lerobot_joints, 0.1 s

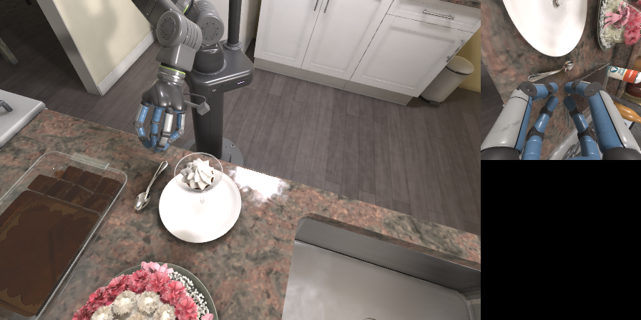R joints -80 -49 -84 111 91 -62 -63, 486 -339 1010, 44 -50 -74, -19 -86 47, 19, tips 0 -17 147, 18 0 146, 0 17 146, -18 0 147. Camera 884 -366 1493, -46 32 -83, 48 88 8
{"j1.pos": -79.6, "j2.pos": -48.7, "j3.pos": -83.8, "j4.pos": 111.1, "j5.pos": 90.6, "j6.pos": -62.2, "j7.pos": -63.1, "grip.pos": 12, "thumb_x.pos": 0.0, "thumb_y.pos": -17.4, "thumb_z.pos": 146.6, "index_x.pos": 18.1, "index_y.pos": 0.4, "index_z.pos": 146.3, "middle_x.pos": 0.3, "middle_y.pos": 17.3, "middle_z.pos": 146.0, "ring_x.pos": -17.5, "ring_y.pos": 0.0, "ring_z.pos": 146.6}

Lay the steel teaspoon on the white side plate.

{"j1.pos": -80.7, "j2.pos": -49.4, "j3.pos": -85.3, "j4.pos": 110.5, "j5.pos": 89.6, "j6.pos": -61.4, "j7.pos": -63.4, "grip.pos": 13, "thumb_x.pos": 0.0, "thumb_y.pos": -17.7, "thumb_z.pos": 146.7, "index_x.pos": 18.2, "index_y.pos": 0.4, "index_z.pos": 146.4, "middle_x.pos": 0.3, "middle_y.pos": 17.7, "middle_z.pos": 146.2, "ring_x.pos": -17.8, "ring_y.pos": 0.0, "ring_z.pos": 146.6}
